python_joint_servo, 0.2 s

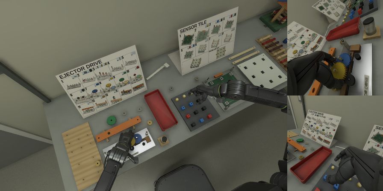R joints 98 60 -96 110 89 -44 51, 537 -139 162, -10 49 -87, 98 20 1, 31, tips 13 10 105, 12 70 105, 5 37 62, -8 34 55, -18 33 50. L joints 106 68 -121 113 83 -36 10, 498 242 43, 0 0 -100, -78 62 0, 47, tips 13 -11 105, 20 -70 105, 5 -70 105, -8 -34 53, -18 -33 48. Torso joints 644. Base. Camera 343 233 940, 37 -17 -91, -42 -91 0
right.servo_j([1.714, 1.041, -1.669, 1.918, 1.552, -0.760, 0.892])
right.gripper.move(0.031)
right.move_thumb(0.013, 0.010, 0.105)
right.move_index(0.012, 0.070, 0.105)
right.move_middle(0.005, 0.037, 0.062)
right.move_ring(-0.008, 0.034, 0.055)
right.move_little(-0.018, 0.033, 0.050)
left.servo_j([1.846, 1.181, -2.112, 1.980, 1.445, -0.627, 0.170])
left.gripper.move(0.047)
left.move_thumb(0.013, -0.011, 0.105)
left.move_index(0.020, -0.070, 0.105)
left.move_middle(0.005, -0.070, 0.105)
left.move_ring(-0.008, -0.034, 0.053)
left.move_little(-0.018, -0.033, 0.048)
torso.move(0.644)
base.move(0.000, 0.000, 0.000)

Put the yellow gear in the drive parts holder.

right.gripper.move(0.032)
right.move_thumb(0.012, 0.009, 0.105)
right.move_index(0.012, 0.069, 0.105)
left.servo_j([1.879, 1.193, -2.092, 1.993, 1.480, -0.670, 0.156])
left.gripper.move(0.032)
left.move_thumb(0.014, -0.026, 0.103)
left.move_index(0.019, -0.060, 0.104)
left.move_middle(0.005, -0.062, 0.104)
left.move_ring(-0.008, -0.034, 0.051)
left.move_little(-0.017, -0.033, 0.046)
